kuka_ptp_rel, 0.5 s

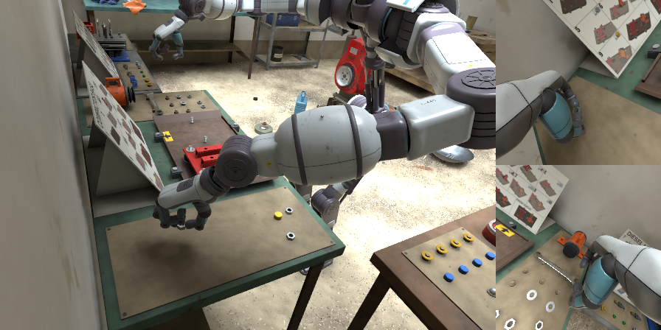R joints 42 79 -18 116 63 -60 28, 646 -462 178, 0 0 -100, 100 9 0, 23, tips 24 28 133, 25 88 135, 9 54 93. L joints 108 56 -104 86 81 -33 9, 828 343 42, 0 1 -100, -90 43 0, 5, tips 24 -39 133, 27 -74 135, 8 -55 81. Torso joints 452. Base. Camera 979 856 608, -42 -70 -57, -89 44 12

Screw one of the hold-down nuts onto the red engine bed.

R: PTP_REL {A1 0.00, A2 -0.05, A3 -0.04, A4 -0.05, A5 -0.03, A6 0.00, A7 -0.03}
R: GRIP(22.8)
L: PTP_REL {A1 0.93, A2 0.88, A3 0.27, A4 15.84, A5 -17.90, A6 -5.48, A7 21.75}
L: GRIP(0.0)
